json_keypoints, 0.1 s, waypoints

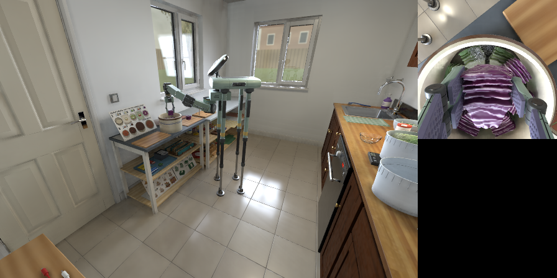R 631 3 1001, -3 8 -100, 95 33 0, 52. Base. Camera 383 1782 1467, -7 -91 -41, -100 8 -1
{"arm": {"points": [635.0, -7.0, 1120.7, 597.5, -8.5, 1001.2, 665.2, 14.8, 1001.2]}, "base": [0.0, 0.0, 0.000]}

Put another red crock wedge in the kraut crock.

{"arm": {"points": [631.7, 4.3, 1032.3, 599.7, 4.7, 912.9, 656.1, 24.5, 912.8]}, "base": [-0.3, -0.4, 0.000]}
